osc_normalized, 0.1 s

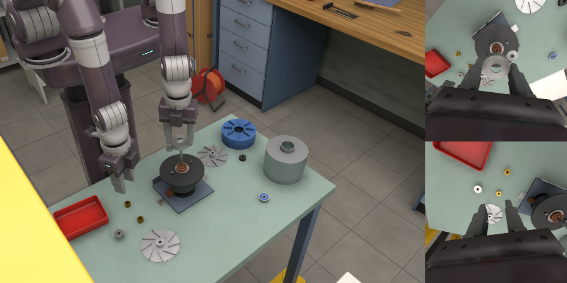R 393 -174 162, 0 1 -100, -51 86 0, 36. L 390 8 213, 0 0 -100, 71 71 0, 51. Base. Camera 1041 -424 886, -57 49 -66, 64 77 2

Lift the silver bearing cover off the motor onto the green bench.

[-0.050, -0.053, 0.072, 0.002, 0.001, 0.105, 0.24, -0.001, 0.000, 0.003, 0.000, 0.000, 0.000, 0.12, 0.000, 0.000, 0.000]
